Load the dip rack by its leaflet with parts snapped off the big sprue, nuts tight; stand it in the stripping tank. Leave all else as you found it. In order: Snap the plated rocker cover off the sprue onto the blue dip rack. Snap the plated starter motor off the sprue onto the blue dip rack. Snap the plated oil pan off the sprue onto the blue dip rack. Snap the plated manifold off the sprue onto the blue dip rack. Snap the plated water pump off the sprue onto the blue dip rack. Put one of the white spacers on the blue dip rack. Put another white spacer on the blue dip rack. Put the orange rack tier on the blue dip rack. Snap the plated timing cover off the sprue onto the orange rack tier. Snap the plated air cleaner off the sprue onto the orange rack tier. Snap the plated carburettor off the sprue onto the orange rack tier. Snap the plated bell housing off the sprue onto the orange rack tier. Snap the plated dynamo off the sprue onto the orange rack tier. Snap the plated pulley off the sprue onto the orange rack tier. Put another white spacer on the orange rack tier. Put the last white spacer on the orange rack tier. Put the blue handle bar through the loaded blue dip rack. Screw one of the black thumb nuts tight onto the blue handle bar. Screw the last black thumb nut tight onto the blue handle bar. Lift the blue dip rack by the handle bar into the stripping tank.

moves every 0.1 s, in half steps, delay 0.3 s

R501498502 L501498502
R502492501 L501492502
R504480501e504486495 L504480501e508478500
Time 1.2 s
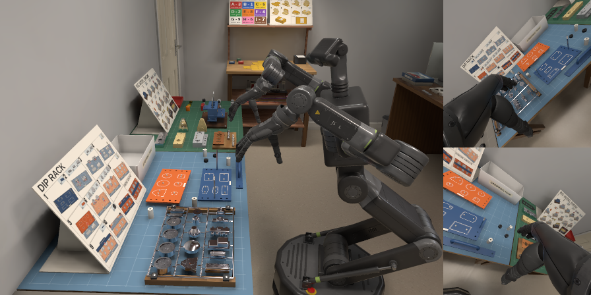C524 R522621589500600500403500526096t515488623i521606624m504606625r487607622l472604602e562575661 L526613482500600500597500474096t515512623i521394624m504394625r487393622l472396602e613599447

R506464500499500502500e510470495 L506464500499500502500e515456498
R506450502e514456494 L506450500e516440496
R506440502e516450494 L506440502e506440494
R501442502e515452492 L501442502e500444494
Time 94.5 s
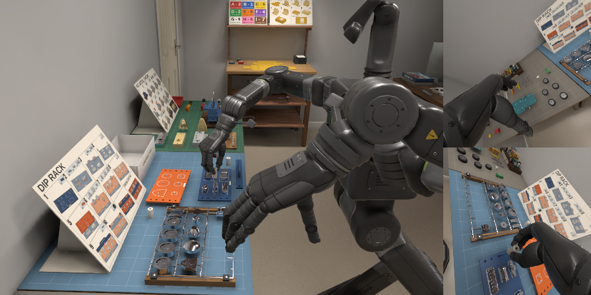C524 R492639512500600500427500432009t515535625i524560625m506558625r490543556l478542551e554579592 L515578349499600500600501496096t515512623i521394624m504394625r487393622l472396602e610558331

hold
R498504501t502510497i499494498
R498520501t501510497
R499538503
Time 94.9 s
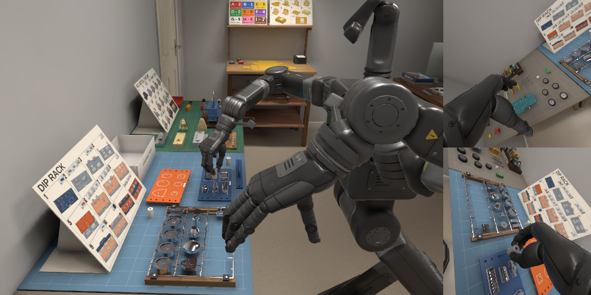C524 R492639512500600500427500432009t516535624i523560625m506558625r490543556l478542551e554579592 L515578349499600500600501496096t515512623i521394624m504394625r487393622l472396602e610558331

R501550502
R500554500
R500556500t502512496i499493498m500496498
R500556500t502513496m500495498
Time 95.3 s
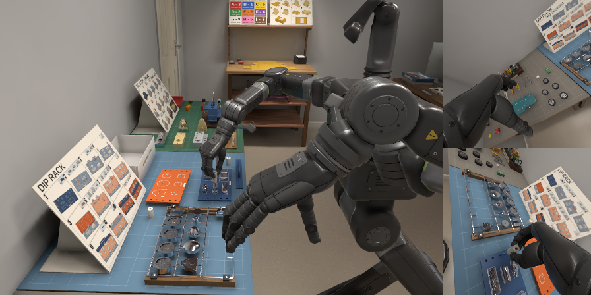C524 R492644512500600500427500432009t515535624i523560625m506558625r490543556l478542551e554581592 L515578349499600500600501496096t515512623i521394624m504394625r487393622l472396602e610558331

R500548500t502514495i499492497
R500540500
R500530500
R499522503e496504497
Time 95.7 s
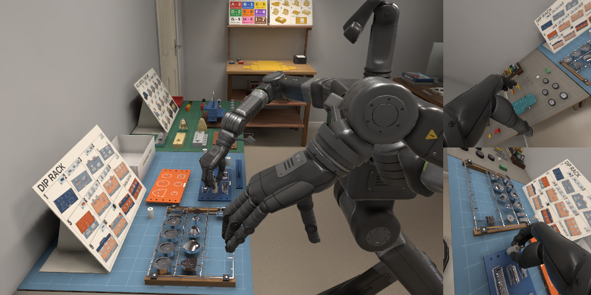C524 R492655512500600500427500432009t515535624i524560625m506558625r490543556l478542551e553585591 L515578349499600500600501496096t515512623i521394624m504394625r487393622l472396602e610558331

R499512503t503511496i498494498e496498497
hold
R500500500
hold
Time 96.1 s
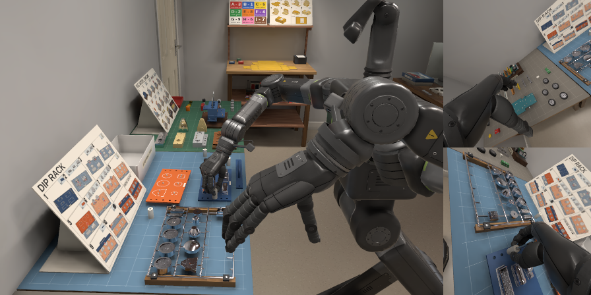C524 R492660512500600500427500432009t515536624i524560625m506558625r490543556l478542551e552588590 L515578349499600500600501496096t515512623i521394624m504394625r487393622l472396602e610558331

Rt501511497m500496498
Rt500505499i500497499m500498499
Rt500499500i500501500m500501500
hold
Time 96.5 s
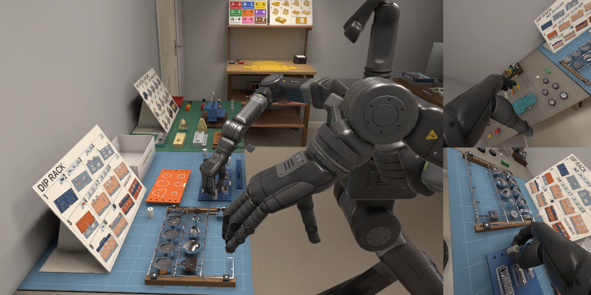C524 R492660512500600500427500432009t516535624i523560625m506558625r490543556l478542551e552588590 L515578349500600500600500496096t515512623i521394624m504394625r487393622l472396602e610558331

Rt501499500i500502500m500502500
Rt501498500i500502500m500502500
Rt501496500i500504500m500504500
Rt500491500i500509500m500512500r500498504l501498503
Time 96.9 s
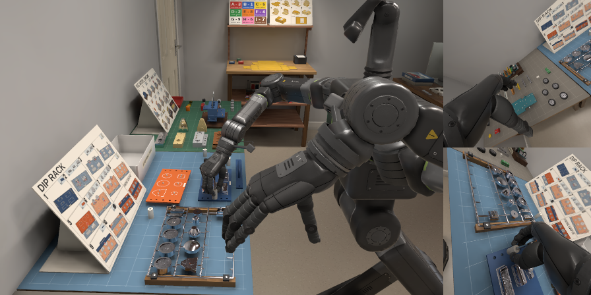C524 R492660512500600500427500432012t515533624i523561625m506559625r490543556l478542551e552588590 L515578349500600500600501496096t515512623i521394624m504394625r487393622l472396602e610558331

Ri500507500m500510500r500499504l500499503
Rt499494500r500498507l500499504
Rm500501500l500499502
Rr500500504l501498504
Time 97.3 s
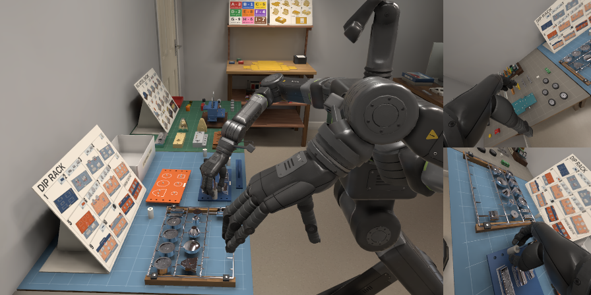C524 R492660512500600500427500432025t516528624i523568625m506567625r490542558l478541552e552588590 L515578349499600500600501496096t515512623i521394624m504394625r487393622l472396602e610558331

Rr500500502
Rr500500502l501499503
Rr500500502
Rl500500502
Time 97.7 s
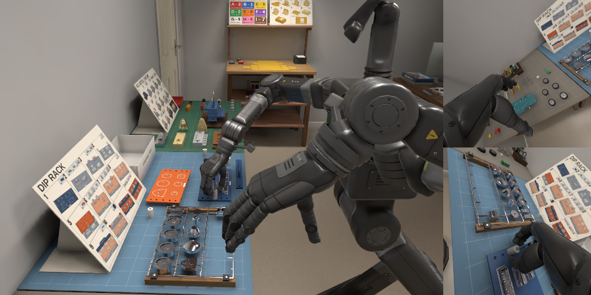C524 R492660512500600500427500432032t515524624i524570625m506570625r490541564l478539557e552588590 L515578349499600500600501496096t515512623i521394624m504394625r487393622l472396602e610558331

Rr500500501
hold
R499498503
R499494503
R498488501
R498480501
R495474503i500501500
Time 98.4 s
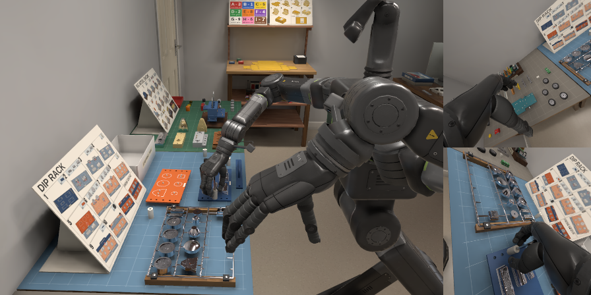C524 R492660512500600500427500432032t515523624i524570625m506570625r490540566l478539560e552588590 L515578349499600500600501496096t515512623i521394624m504394625r487393622l472396602e610558331

R478468506500504500500t500505499i500499500m500498500r500500499l501500499
R456468510500510500500t500501500m500499500r500499500l501500500
R425478514500516500500t500505499m500498500r500500499l501500499
R399490515500522500500t500498500m500501500r500500501l500501500
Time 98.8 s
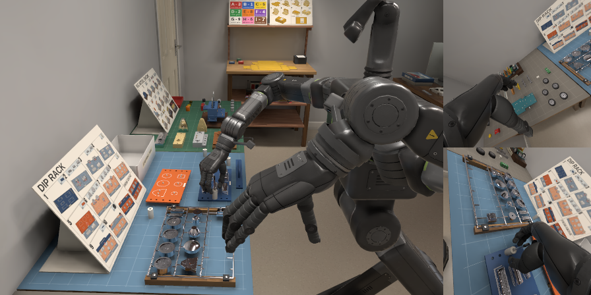C524 R491656512500600500427500432032t515523624i524571625m506570625r490540566l478539560e552586591 L515578349499600500600501496096t515512623i521394624m504394625r487393622l472396602e610558331

R382498508500526500500e436502455
R379500494500528500500l500500501e429504445
R381498475501530502500e420506430
R389498454501532502500m500499500
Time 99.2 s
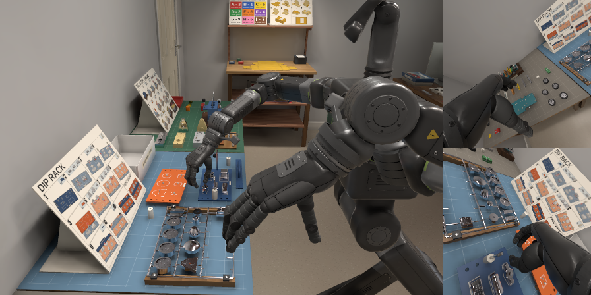C524 R479653514500600500421500439027t515527624i523569625m506569625r490540566l479539559e547585587 L515578349499600500600501496096t515512623i521394624m504394625r487393622l472396602e610558331

R401496432501530502500r500500499
R415498416501528502500
R430498409501526502500
R444498412501524502500
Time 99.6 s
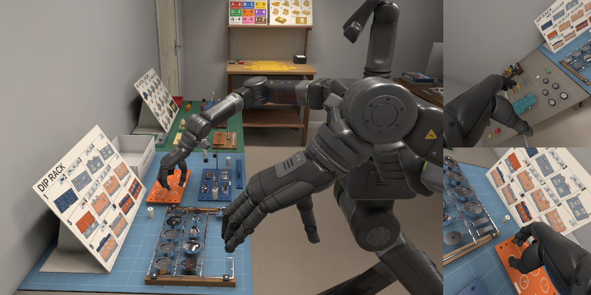C524 R454653508501600500409501458030t515524624i523569625m506570625r490540567l479539560e532586575 L514578349500600500600501496096t515512623i521394624m504394625r487393622l472396602e610558331

R461498428501520502500e462502421
R477500451499512503500e473496444
R487498477499506503500e485498469
hold
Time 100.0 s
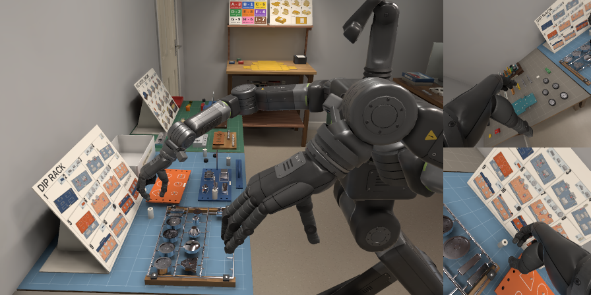C524 R441652491501600500403501474030t515524624i523569625m506569625r490540566l479539560e520589555 L514578349500600500600500496096t515512623i521394624m504394625r487393622l472396602e610558331

hold
hold
R503500501500500500500
hold
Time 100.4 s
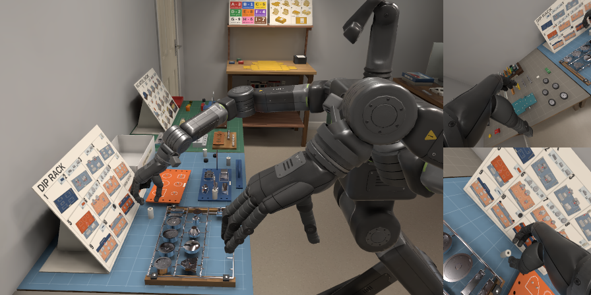C524 R438653486500600500402500478030t515524624i523569625m506569625r490540566l479539560e517589548 L514578349500600500600500496096t515512623i521394624m504394625r487393622l472396602e609558331

hold
R501498502
hold
R501508502
R501522502
R503534501
R501536502
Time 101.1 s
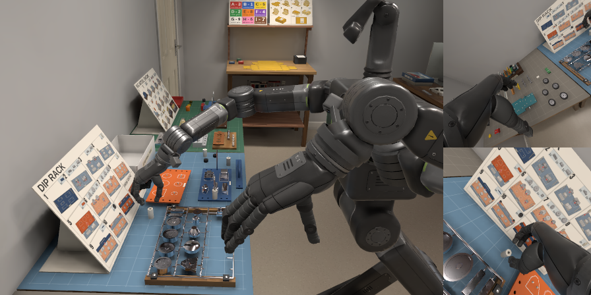C524 R439653486500600500402500478030t515524624i523569625m506569625r490540566l479539560e517589548 L514578349500600500600500496096t515512623i521394624m504394625r487393622l472396602e610558331

R501532502
R501526502
R501518502t500504500i500496500m500496500
hold
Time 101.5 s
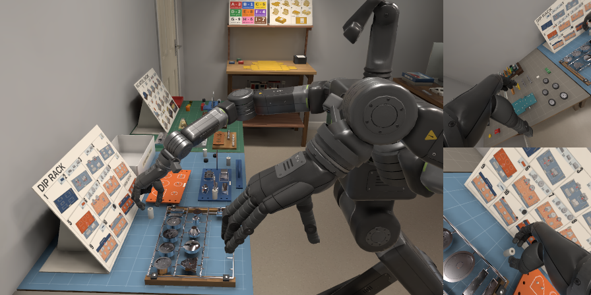C524 R439658486500600500402500478030t515524624i523569625m506569625r490540566l479539560e517592547 L514578349500600500600500496096t515512623i521394624m504394625r487393622l472396602e610558331

Rm500496500
R500500500t500503500i500496500m500496500
Rm500496500
Rt500503500i500496500m500496500
